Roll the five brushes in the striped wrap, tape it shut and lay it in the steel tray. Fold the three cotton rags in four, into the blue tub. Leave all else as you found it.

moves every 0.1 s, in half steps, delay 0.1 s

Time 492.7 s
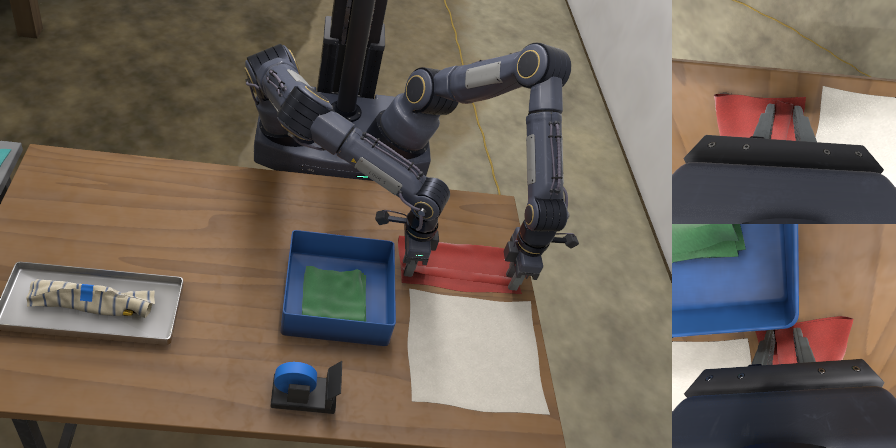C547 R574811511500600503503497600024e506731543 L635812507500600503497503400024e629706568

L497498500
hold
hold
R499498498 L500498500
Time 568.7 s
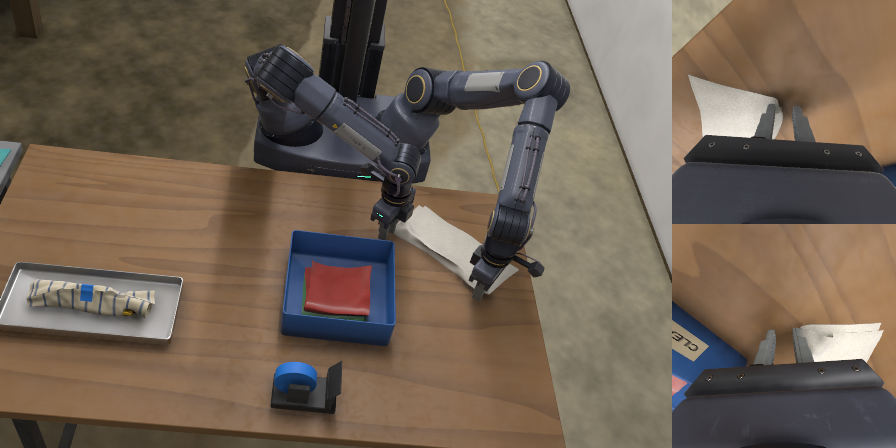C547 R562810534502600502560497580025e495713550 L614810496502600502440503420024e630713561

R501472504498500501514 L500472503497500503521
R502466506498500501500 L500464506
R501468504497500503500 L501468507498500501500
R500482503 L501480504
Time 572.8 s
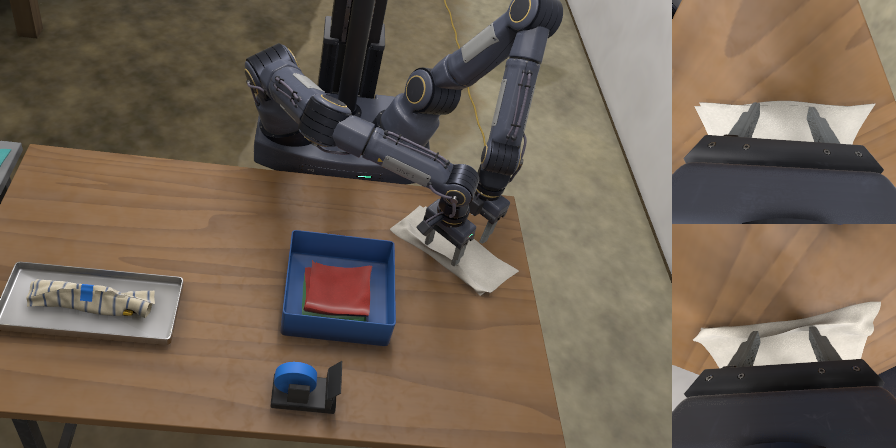C547 R594807522507599507431500572069e517736544 L614807541497600497568500427068e624689593

hold
R497498503500500500500
hold
R498498501
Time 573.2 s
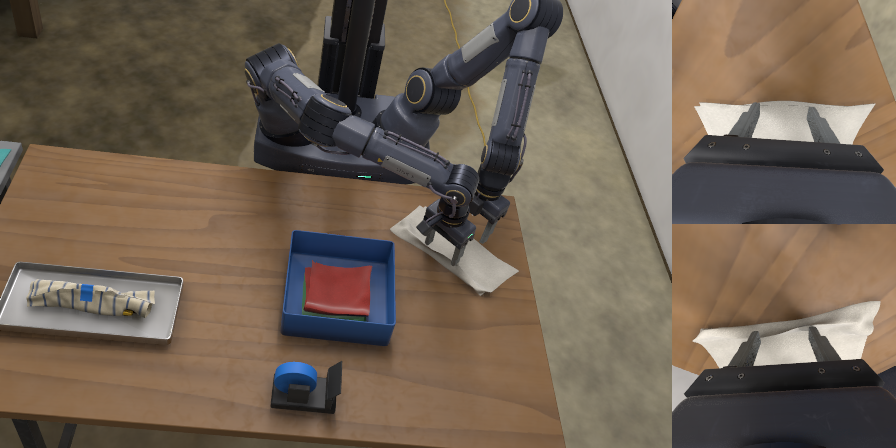C547 R594807522507599507431500573070e517736544 L614807541497600497568500427068e624689593

hold
L498500501
hold
L498498501
R498500501 L498502501500498500500
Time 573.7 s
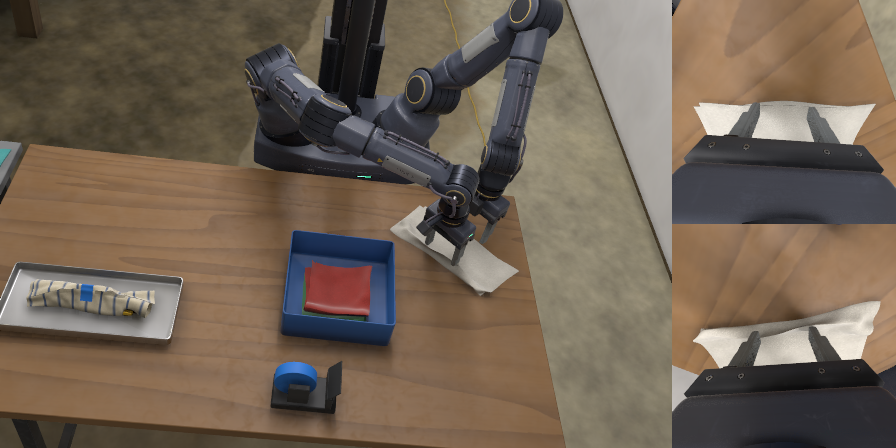C547 R594807522507599507431500573070e517736544 L614808541497600497568500427068e624689592

R501502502500496500500 L497510503500496500500
R503506500500494500500 L497516503499496498500
R503508500500496500500 L497520503499496498500
R500508500 L496516501500496500500
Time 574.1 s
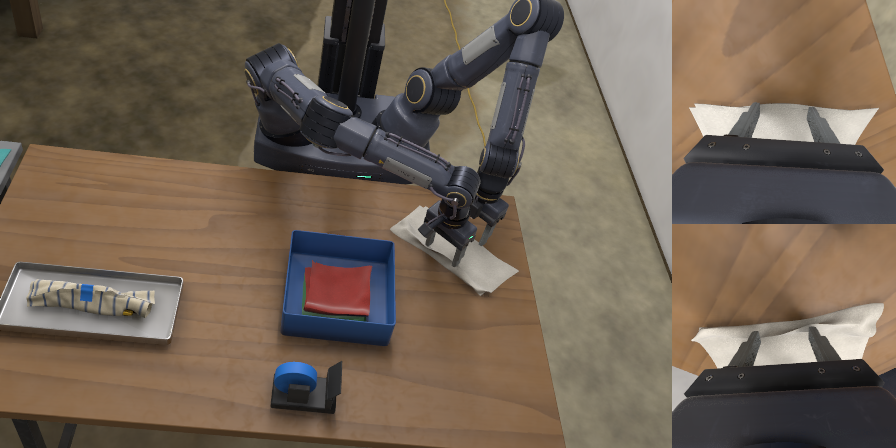C547 R595809522507599508429500570070e518737544 L614811541498600497571499429068e625690590

R497508500499498498500 L497510503
R496510498 L498504501
R496512498 L498502501
R496514501e500516494
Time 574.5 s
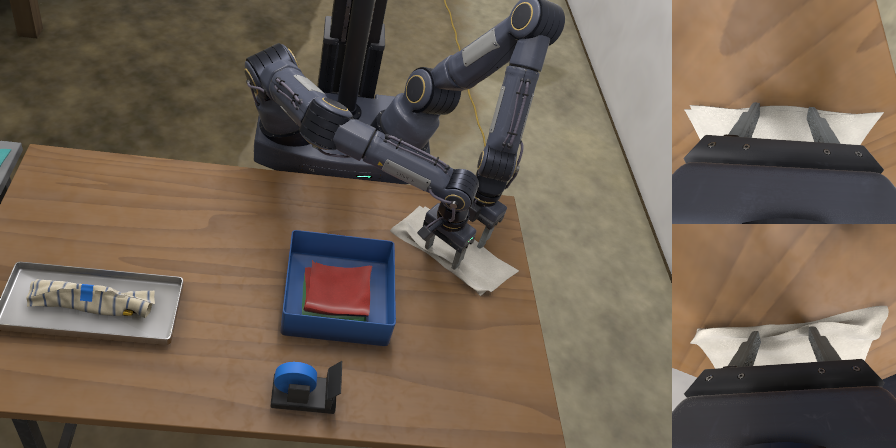C547 R595811521508599507428501570070e518738544 L614812541498600497571500430068e625691588

R496512501 L498504501
R496506501
hold
R497504500500500500493 L498504501500500500494
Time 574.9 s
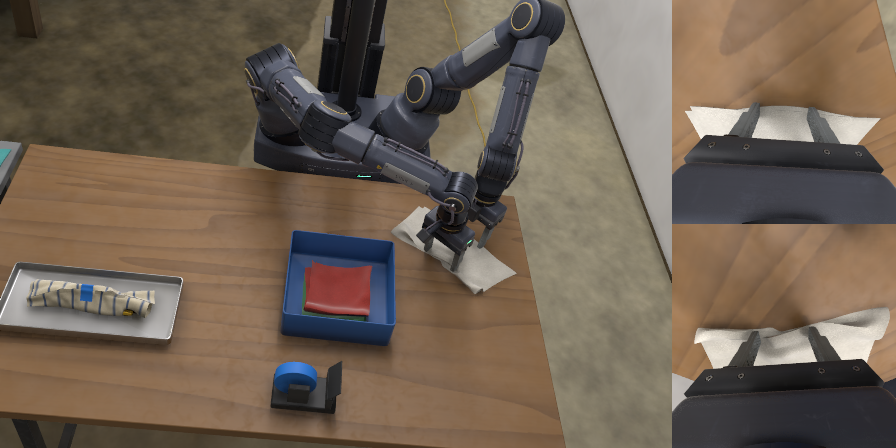C547 R595812521508599507428500570070e518740543 L614812541498600497571500430068e625691588

hold
L500504503500500500494
hold
R497504500500500500497
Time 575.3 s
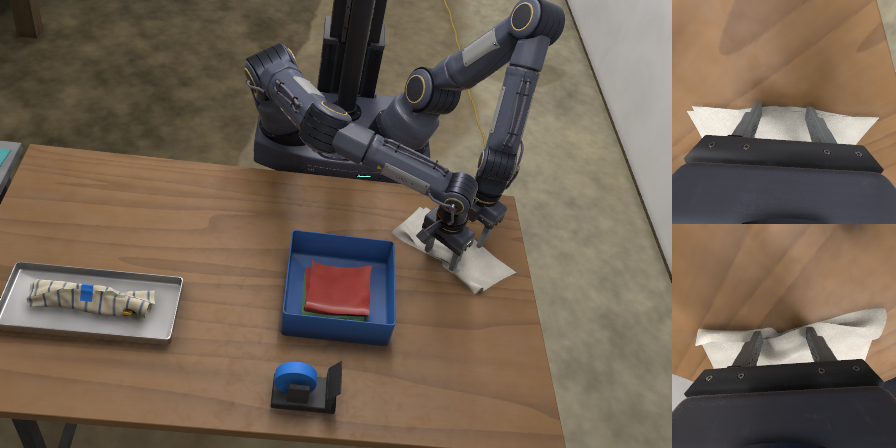C547 R594812521507599508428500570063e518740543 L614812541497600497571500430063e625691588

hold
hold
hold
R498504501497500500494 L500504503502500499493
hold
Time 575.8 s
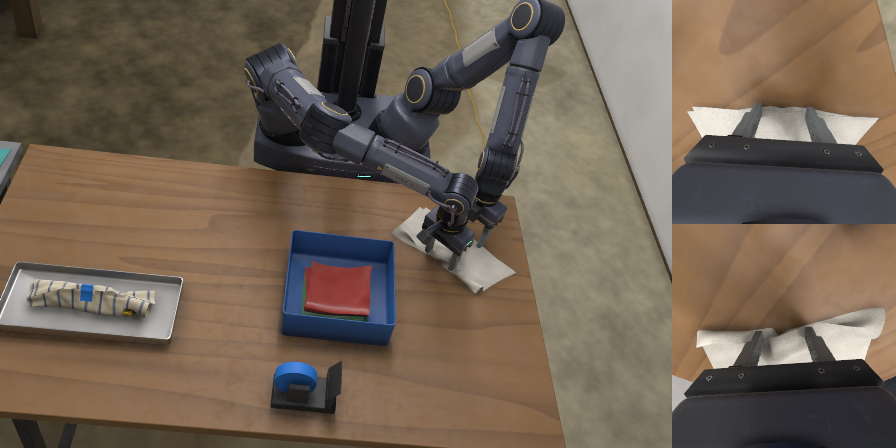C547 R594812521507599508428499570055e518740543 L614812541497600497571500430063e625691588

R500504500499500498500
L498504501500500500497
hold
hold
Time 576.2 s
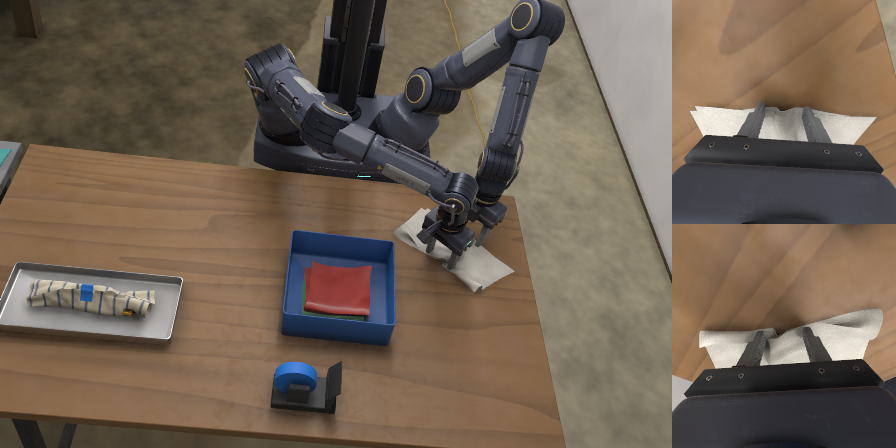C547 R594812521507599508428499570055e518740543 L614812541498600497571500430054e625691588

R498504501499500498493 L498504504500500500493
hold
L500504503500500500497
R500504500499500498504
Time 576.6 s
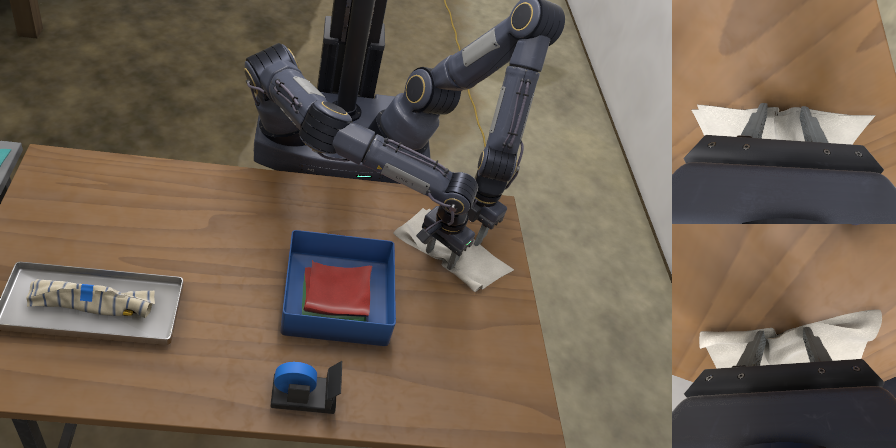C547 R594812521507599508428499570054e518740543 L614812541497600497571500430045e625691588

hold
R500504500499500498497
hold
hold
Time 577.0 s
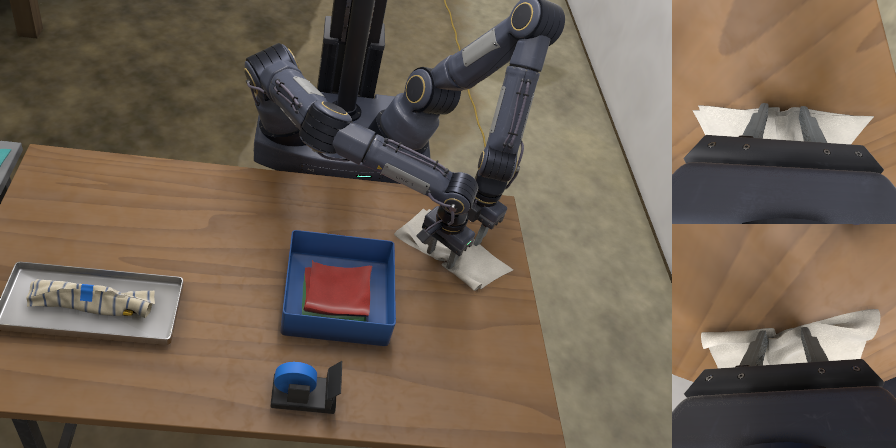C547 R594812521507599508428500570046e518740543 L614812541497600497571500430045e625691588

R497504500 L500504503502500499503
hold
R498504501499500498493 L498504504500500500494
L498504504500500500493
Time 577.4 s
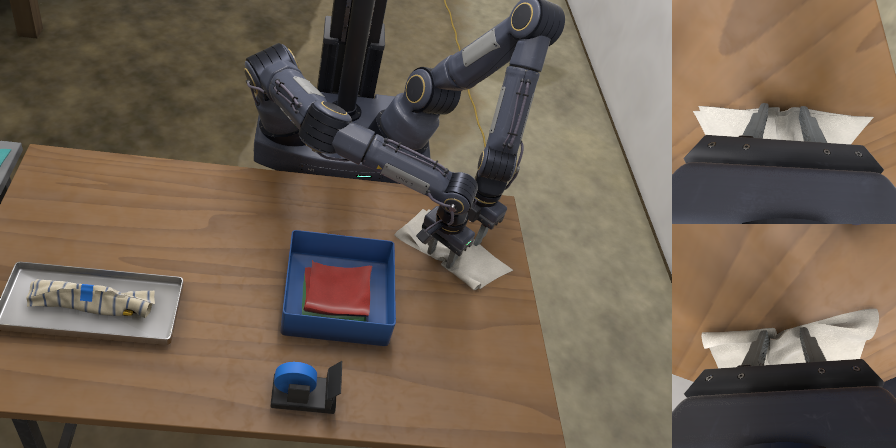C547 R594812521507599508428500570040e518740543 L614812541498600497571500430047e625691588

hold
hold
hold
hold
R499504498500502500493 L500504503500500500493
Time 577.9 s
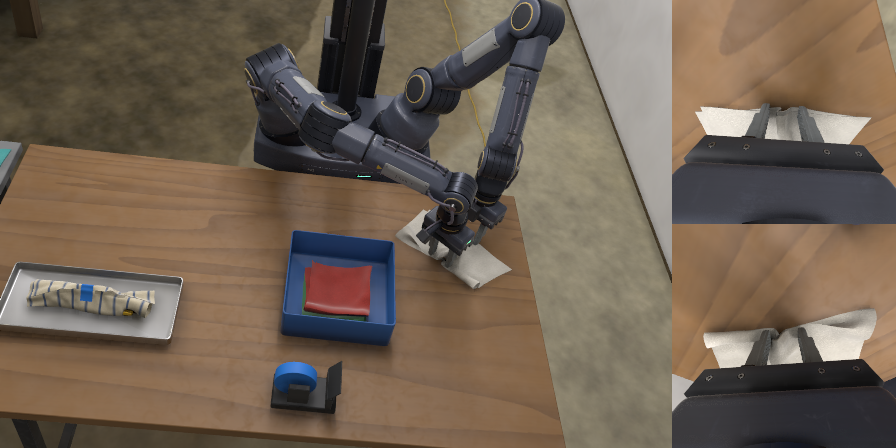C547 R594812521507599508428500570039e518740543 L614812541497600497571500430040e625691588

hold
hold
R498504501499500498504 L500504503502500499504
R498504501497500500504
